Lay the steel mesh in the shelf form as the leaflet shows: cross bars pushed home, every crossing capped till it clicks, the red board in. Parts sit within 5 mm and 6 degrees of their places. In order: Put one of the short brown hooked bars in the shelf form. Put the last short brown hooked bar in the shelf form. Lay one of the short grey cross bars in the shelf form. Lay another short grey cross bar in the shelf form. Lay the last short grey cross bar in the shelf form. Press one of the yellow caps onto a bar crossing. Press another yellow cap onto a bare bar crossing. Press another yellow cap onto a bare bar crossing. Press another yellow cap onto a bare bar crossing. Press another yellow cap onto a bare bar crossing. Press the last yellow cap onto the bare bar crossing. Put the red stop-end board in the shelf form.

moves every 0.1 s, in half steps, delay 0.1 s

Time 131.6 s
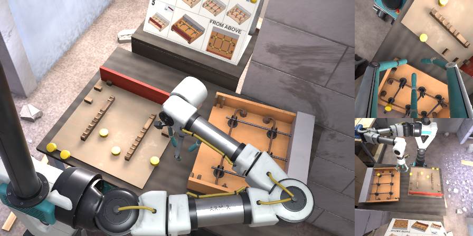C554 R516774418500600500531500595045t500471699i525514699m475515699e571707345

R461502509499494503500
R450504510498490504500e481396526
R464502506498494501500e452296510
R482494504501504497500e405214502
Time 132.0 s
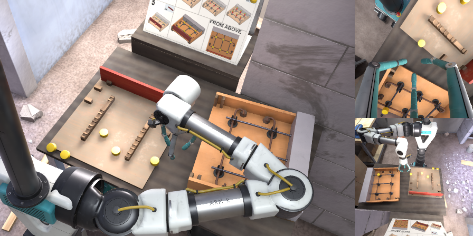C554 R510775420499600499526501596045t500471699i525514699m475515699e569697351

R458496512e328156537
R427482523502512496500e261136568
R398478529506516494500e225170590
R381480535e271276592
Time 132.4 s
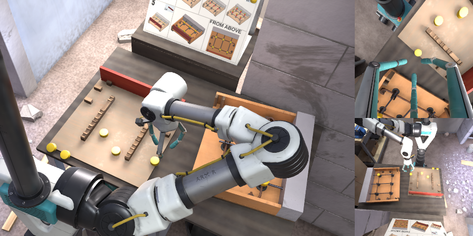C554 R498776422498600497525503597045t500471699i525514699m475515699e548656362

R363488544e352402599
R351498544e442504608
R360514539e477544612
R373532533
